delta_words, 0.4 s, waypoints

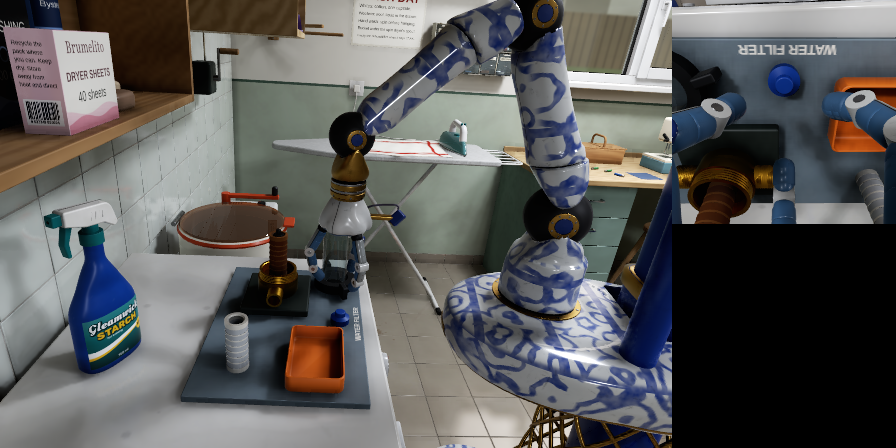R 33 385 695, 0 100 0, -49 -1 -87, 60, tips 0 -38 146, 33 19 147, -33 19 147. Base. Camera 500, 2 38 92, 100 -6 0

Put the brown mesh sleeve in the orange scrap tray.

R left 37 up 65 away 22 tipaway 0 close 1t500500500i500500500m500500500
